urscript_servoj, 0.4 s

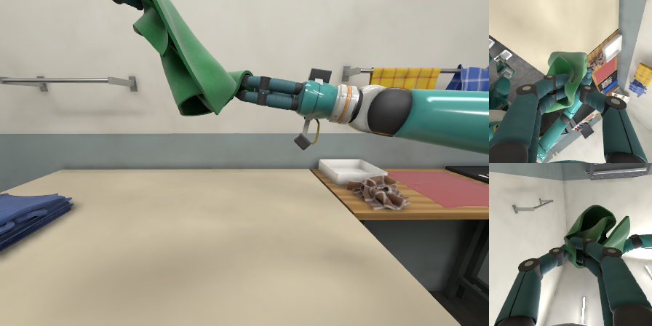R joints 59 43 -45 80 -16 38 -5, 570 -1 1111, 21 96 16, -98 21 -1, 0, tips 0 -6 143, 12 6 144, -12 7 145. L joints 117 71 -85 88 -51 69 5, 515 133 1229, 24 -52 -82, 73 -47 50, 2, tips 0 10 143, 12 -10 145, -12 -9 145. Torso joints 487. Base. Head 0 17. Camera 202 0 1090, 96 0 -30, 0 -100 0
servoj([1.0253, 0.7463, -0.7919, 1.3913, -0.2848, 0.6684, -0.0842]) # right
rq_move(255) # right
set_thumb([0.000, -0.006, 0.143]) # right
set_index([0.012, 0.006, 0.144]) # right
set_middle([-0.012, 0.007, 0.145]) # right
servoj([2.0490, 1.2341, -1.4748, 1.5415, -0.8937, 1.1987, 0.0863]) # left
rq_move(250) # left
set_thumb([0.000, 0.010, 0.143]) # left
set_index([0.012, -0.010, 0.145]) # left
set_middle([-0.012, -0.009, 0.145]) # left
set_torso([0.487])
set_base([0.000, 0.000, 0.0000])
set_head([0.0002, 0.3009])

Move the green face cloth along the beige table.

servoj([1.1732, 0.9231, -0.9440, 1.4892, -0.3477, 0.6463, 0.1183]) # right
set_thumb([0.000, 0.016, 0.129]) # right
set_index([0.012, -0.010, 0.135]) # right
set_middle([-0.012, -0.012, 0.135]) # right
servoj([1.9819, 1.2529, -1.4713, 1.5506, -0.8389, 1.1715, 0.0970]) # left
rq_move(255) # left
set_thumb([0.000, -0.012, 0.130]) # left
set_index([0.012, 0.008, 0.137]) # left
set_middle([-0.012, 0.007, 0.137]) # left
set_base([0.000, 0.000, -0.0001])
